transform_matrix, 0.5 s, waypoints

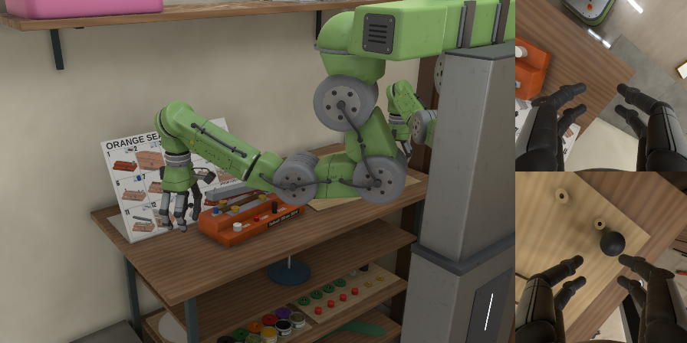R 461 -450 78, -1 1 -100, -87 -49 0, 50, tips 18 -33 147, 18 33 147, -18 33 146, -18 -32 147. L 395 416 153, 0 0 -100, -57 82 0, 43, tips 19 30 146, 18 -29 147, -18 -30 146, -18 30 147. Base. Camera -572 876 716, 75 -54 -38, -58 -81 -1
right matrix: 0.493 -0.870 -0.007 0.461 -0.870 -0.493 0.013 -0.450 -0.015 0.000 -1.000 0.078; gripper: 0.050; thumb: 0.018 -0.033 0.147; index: 0.018 0.033 0.147; middle: -0.018 0.033 0.146; ring: -0.018 -0.032 0.147
left matrix: -0.820 -0.573 0.001 0.395 -0.573 0.820 0.002 0.416 -0.002 0.001 -1.000 0.153; gripper: 0.043; thumb: 0.019 0.030 0.146; index: 0.018 -0.029 0.147; middle: -0.018 -0.030 0.146; ring: -0.018 0.030 0.147
base: 0.000 0.000 0.000

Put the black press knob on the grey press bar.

right matrix: 0.605 -0.796 -0.002 0.457 -0.796 -0.605 -0.004 -0.485 0.002 0.004 -1.000 0.051; ring: -0.018 -0.033 0.146
left matrix: -0.819 -0.574 0.001 0.394 -0.574 0.819 0.003 0.416 -0.002 0.002 -1.000 0.154; gripper: 0.044
